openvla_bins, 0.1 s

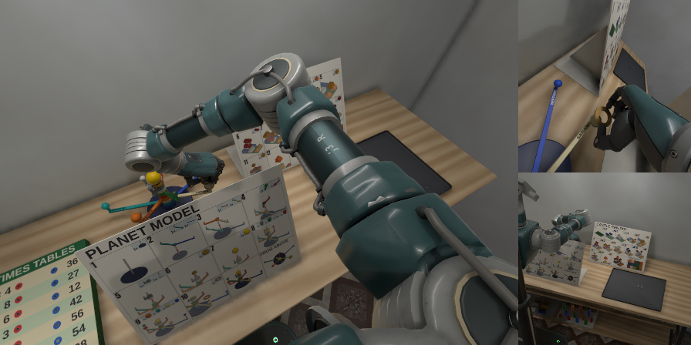R -148 21 715, 5 60 80, 88 -40 24, 22, tips 16 22 107, 17 72 108, 6 44 68, -10 41 59, -21 41 54. Base. Head -26 54. Camera 705, 0 -58 -81

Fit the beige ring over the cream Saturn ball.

128 130 131 128 129 127 47 128 128 128 128 128 128 128 128 128 128 128 128 128 128 128 128 128 128 128 128
